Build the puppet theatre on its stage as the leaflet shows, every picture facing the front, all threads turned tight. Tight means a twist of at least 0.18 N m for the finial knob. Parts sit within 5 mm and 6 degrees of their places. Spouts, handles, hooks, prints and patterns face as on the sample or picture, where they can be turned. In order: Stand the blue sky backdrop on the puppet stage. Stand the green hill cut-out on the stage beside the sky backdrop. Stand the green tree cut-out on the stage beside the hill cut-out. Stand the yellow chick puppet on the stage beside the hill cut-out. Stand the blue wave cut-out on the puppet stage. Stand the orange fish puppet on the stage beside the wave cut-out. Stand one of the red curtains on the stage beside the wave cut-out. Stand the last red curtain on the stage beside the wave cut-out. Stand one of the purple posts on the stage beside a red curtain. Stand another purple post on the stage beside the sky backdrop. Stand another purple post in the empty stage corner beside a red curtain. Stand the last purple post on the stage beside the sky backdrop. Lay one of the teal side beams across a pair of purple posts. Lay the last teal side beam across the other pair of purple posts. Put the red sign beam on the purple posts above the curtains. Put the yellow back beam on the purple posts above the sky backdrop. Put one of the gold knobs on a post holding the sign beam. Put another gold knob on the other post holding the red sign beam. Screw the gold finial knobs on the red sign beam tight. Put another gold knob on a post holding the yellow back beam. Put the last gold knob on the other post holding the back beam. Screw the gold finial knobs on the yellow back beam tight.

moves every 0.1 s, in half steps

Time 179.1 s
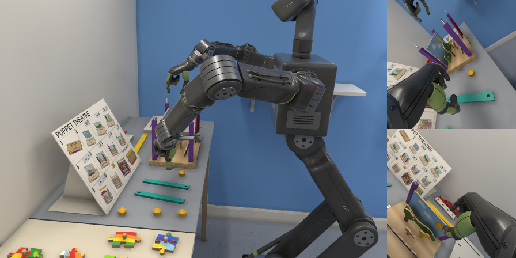C519 R482583627485599495404484477026t516518624i515575626m507543574r490541566l479539560e565551684 L480631535495598519506519402024t516480607i516425607m506456574r490459566l478461560e517537459

R551488609498480506500 L496518502483526498500t500500499i500502500m500500499r500501500l501500499e474500544
R551486609498480506500 L495518503486526498500t500496499i501506499m500500498r500500498l500500498e476504543
R549486610498478506500 L495518503486526498500t500503501i500500501m500500501r500500501l500500501e476506545
R549486610499478507500 L495518503486526498500t500499500i500502500m501500500r500499500l500501500e476508548
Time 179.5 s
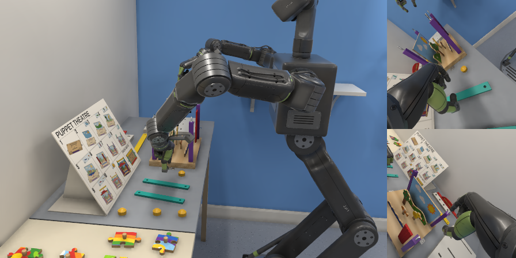C519 R492581652481598491409479463026t516518624i515575626m507543574r490541566l479539560e591553690 L479636536499600508486508401020t516478606i517429607m506456573r490460565l479461559e512538469

R551486609500478506500 L496524502486524498500t500502501i499497501m500500501r500500501l500500501e479516542
R549486605499478504500 L496530502487522499500t500501500m500500501e481528534
R544488589499480504500 L497540500490516499500i500498500e484540524
R536490574500484506500 L499546499496508499500e491550508
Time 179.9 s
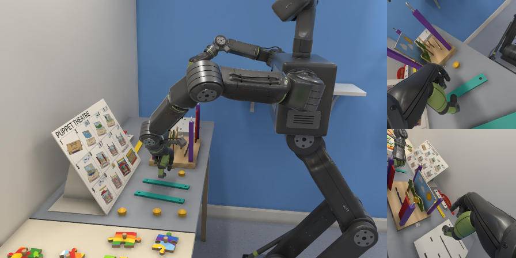C519 R502579674479597487417475450026t516518624i515575626m507543574r490541566l479539560e603554689 L478644536501600499472499404023t516479606i517427608m506456574r490460566l478461559e508544476

R527490554500488503500 L501540499
R519492536500492503500 L501526496
R511496515 L501512499
R506498502 L501502499
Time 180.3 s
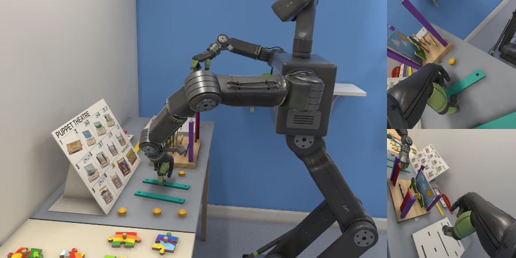C519 R505578681478596485420473446026t516518624i515575626m507543574r490541566l479539560e605555689 L478649536502600499472500404023t516479606i517427607m506456574r490460566l478461559e507550477

hold
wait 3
R501498496
R501496493 L501498496
hold
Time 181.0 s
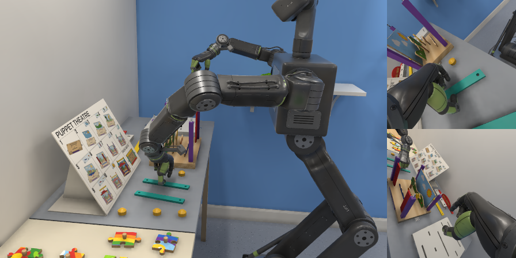C519 R505578681478596486420474446026t516518624i515575626m507543574r490541566l479539560e605555689 L478649536501600499472500404023t516479606i517427607m506456574r490460566l478461559e507550476

R501496496
hold
hold
L501508499e501514496
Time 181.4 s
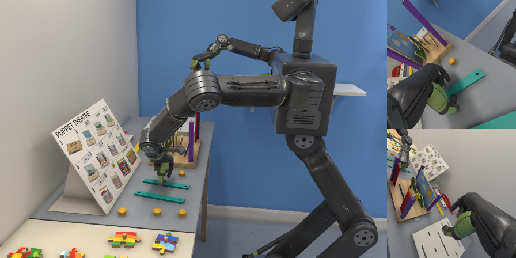C519 R505578681478596486420474446026t516518624i515575626m507543574r490541566l479539560e605555689 L478649535501600499472499404023t516479606i517427607m506456574r490460566l478461559e507550476

L503520497e500524497
L503524497e500528497
L503520500e499522499
L501510499e503512500
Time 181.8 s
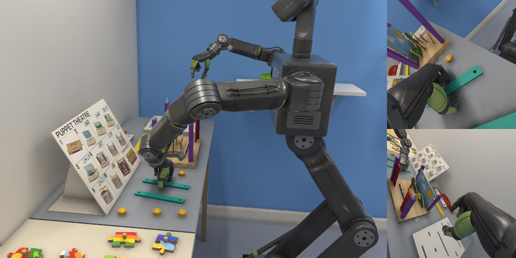C519 R505578680478596486420474446026t516518624i515575626m507543574r490541566l479539560e605555689 L478654535502600499472500404022t516479606i517428607m506456574r490460566l478461559e507555476

L501502499
hold
Li499499501
Lt501495500i500504501
hold
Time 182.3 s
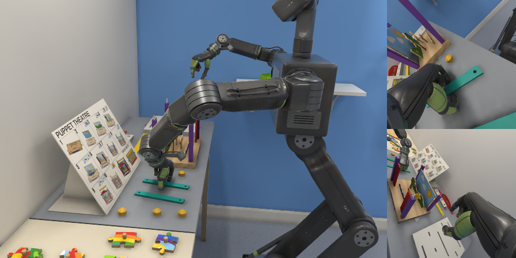C519 R505578680478596486420474446026t516518624i515575626m507543574r490541566l479539560e605555689 L478654536501600499472500404022t517479606i517428607m506456574r490460566l478461559e507556476

Li500504501
Lt500498500i500504500
Lt500498500i500504500
Lt500498500i500504500
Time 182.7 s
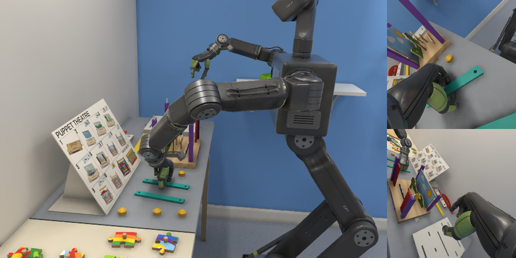C519 R505578680478596485420474446026t516518624i515575626m507543574r490541566l479539560e605555689 L478654536501600499472500404014t517474606i517434607m506456574r490460566l478461559e507556476

Lt500497501i500504501
Lt500497501i500504501
Lt500501500i500500501
Lt500498499i500502499m500500499r500500499l500500499
Lt501495498i501504498m500500497r500500497l501500497
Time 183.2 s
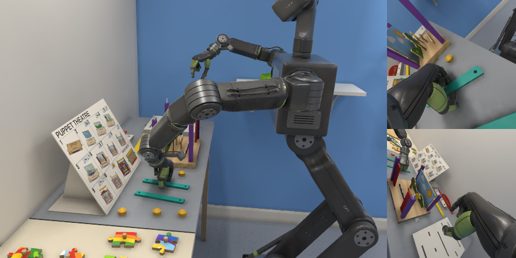C519 R505578681478596485420474446026t516518624i515575626m507543574r490541566l479539560e605555689 L478654536501600499472500404012t517473606i518436607m506457574r490460566l478461559e507556476

Lt501493498i501505498
Lm500500497r500500497l501499497
Lt500494498i501507498m500500497r500500497l501500498
Lm500500497l500500498
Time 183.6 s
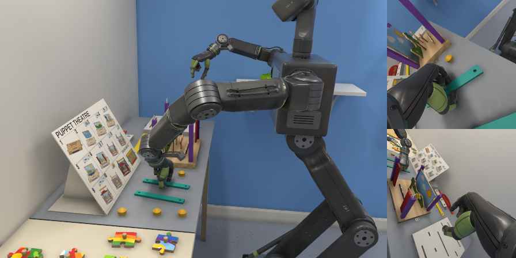C519 R505578680478596486420474446026t516518624i515575626m507543574r490541566l479539560e605555689 L478654536501600499472500404010t518471606i518436607m506456570r490460562l479460556e507556476

Lm500500497r500500497l500500498
hold
L503500497m500500497r500499497l500499498
L503492497
